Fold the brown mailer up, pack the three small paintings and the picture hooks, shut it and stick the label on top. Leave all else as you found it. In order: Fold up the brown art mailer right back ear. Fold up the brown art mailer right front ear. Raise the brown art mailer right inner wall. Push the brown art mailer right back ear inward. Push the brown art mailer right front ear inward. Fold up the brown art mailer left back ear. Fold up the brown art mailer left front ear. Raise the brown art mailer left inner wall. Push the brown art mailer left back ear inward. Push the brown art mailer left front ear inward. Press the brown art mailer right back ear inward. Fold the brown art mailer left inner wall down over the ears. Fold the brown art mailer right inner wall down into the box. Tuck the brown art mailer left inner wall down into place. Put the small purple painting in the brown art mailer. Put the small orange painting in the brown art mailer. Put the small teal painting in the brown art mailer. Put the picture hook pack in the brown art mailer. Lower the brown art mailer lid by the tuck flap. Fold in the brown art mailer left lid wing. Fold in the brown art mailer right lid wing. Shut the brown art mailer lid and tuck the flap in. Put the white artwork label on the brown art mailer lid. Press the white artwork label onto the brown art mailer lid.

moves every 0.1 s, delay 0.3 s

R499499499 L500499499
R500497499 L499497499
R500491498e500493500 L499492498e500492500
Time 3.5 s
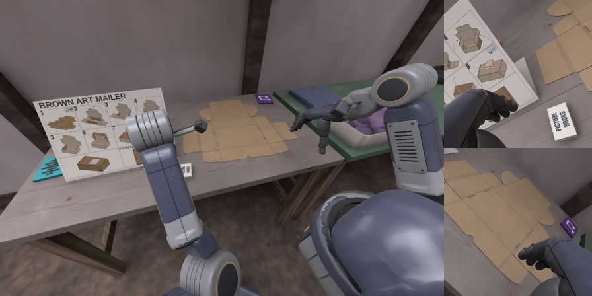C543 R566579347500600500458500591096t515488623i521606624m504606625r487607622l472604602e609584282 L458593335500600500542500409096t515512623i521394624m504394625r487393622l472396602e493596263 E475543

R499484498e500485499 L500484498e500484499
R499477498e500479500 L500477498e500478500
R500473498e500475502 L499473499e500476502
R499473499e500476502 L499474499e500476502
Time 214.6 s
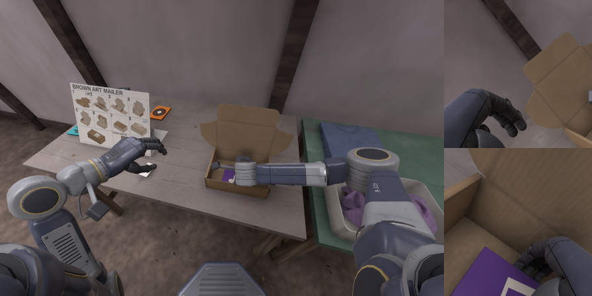C548 R517650349496600508520493598095t517475617i522585626m504585626r488584621l472611597e588579304 L451590322533582547454557432034t514478624i523429626m507429626r490460566l478461560e426630245 E500548

R500500496t500498499i500502500m500502500r500501500l500502498
R500500495t502497498i500503500m500503500r500503500l500504497
R500500495t504496496i500504500m500504500r500504500l500505496
R500497496t498495495i499515499m500516499r500512500l499506495
R500493497t499498497i499520496m500523497r500519499l500503498
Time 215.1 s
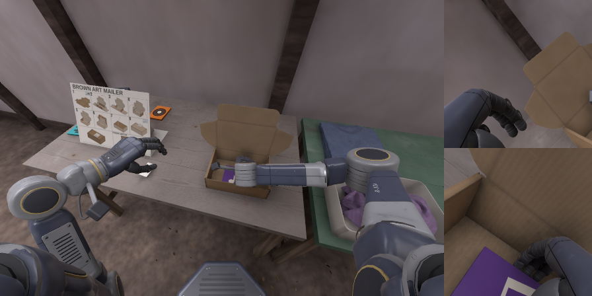C548 R517650348496600508520493598096t517473616i522587626m504587626r488586621l472612597e588579304 L451590322533582547454557432034t514478624i523429626m507429626r490460566l478461560e426630244 E500548

R499485498t496499498i499517496m500521496r500517498l500499500e500491503
R499477499t497502501m500509497r500512498l500496503e501485504
R500471499t498508506r500506499l500491507
R501467499t499509506
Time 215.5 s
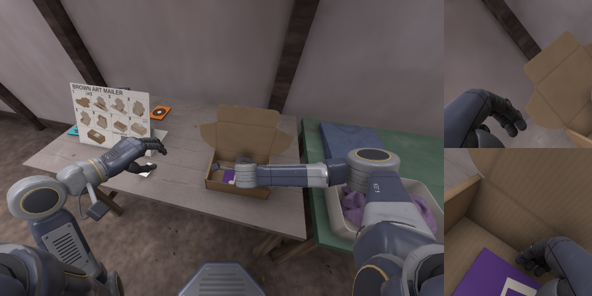C548 R517649346496600507520494598096t517470613i522601625m504602626r488598621l471617592e589579304 L451590322533582547454557432034t514478624i523429626m507429626r490460566l478461560e426630244 E500548

R501464498t500509505l500496504e505483501
R502461495500498500500t500506502l500499501e507478500
R507457488501493500500t500507503i500498501e518475492
R514454481501487499500t500512504i500495502m500498501e530472482
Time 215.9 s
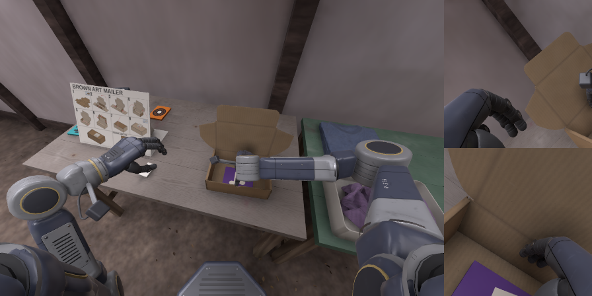C548 R517637346496600507520494598096t515477618i521609622m504610623r487611620l472610598e590572305 L451590322533582547454557432034t514478624i523429626m507429626r490460566l478461560e426630244 E500548

R521454474502480499500t500502500i500499500m501500500e542470468
R525454470502475499500t500498499i500502499e549471452
R526453470502474499500m500501500e549472441
R523451473502473500500t500497500e540475435
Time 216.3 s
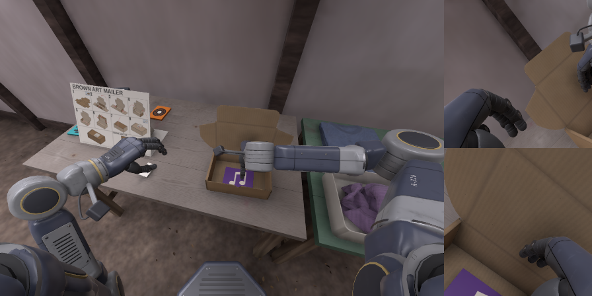C548 R520619341496600508510492599096t515486621i521608623m504610623r487611620l472608599e598562301 L451591322533582547454557432034t514478624i523429626m507429626r490460566l478461560e427630244 E500548

R518447479502473500500
R513444485502473499500
R510443489502474499500
R508446491502476500500
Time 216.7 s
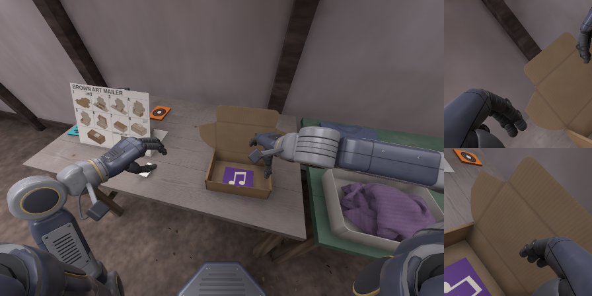C548 R530598330494599510472489595096t515484621i521609622m504611623r487611620l472609599e617549278 L451590322533582547454557432034t514478624i523429626m507429626r490460566l478461560e426630245 E500548

R506458493501481501500
R503472495500488501500
R501486497500494501500e498500503
R500495499500498500500
